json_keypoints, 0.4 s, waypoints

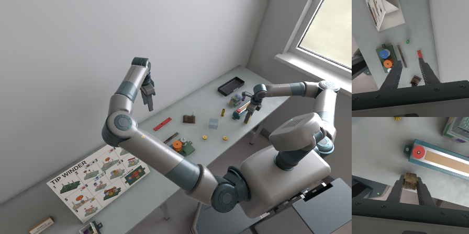R 495 -323 49, 0 0 -100, 41 -91 0, 35. L 640 335 327, -1 0 -100, 99 16 -1, 50. Base. Camera -64 467 1077, 58 -25 -77, -40 -92 -1
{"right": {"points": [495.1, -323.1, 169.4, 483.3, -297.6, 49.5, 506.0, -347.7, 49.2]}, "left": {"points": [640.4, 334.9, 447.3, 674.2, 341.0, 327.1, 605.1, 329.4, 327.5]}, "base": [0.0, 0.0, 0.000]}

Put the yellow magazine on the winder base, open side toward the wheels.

{"right": {"points": [494.2, -315.5, 270.8, 483.7, -293.2, 150.9, 503.7, -337.1, 150.7]}, "left": {"points": [640.3, 334.9, 447.3, 674.1, 341.0, 327.1, 605.0, 329.4, 327.5]}, "base": [0.0, -0.1, 0.000]}
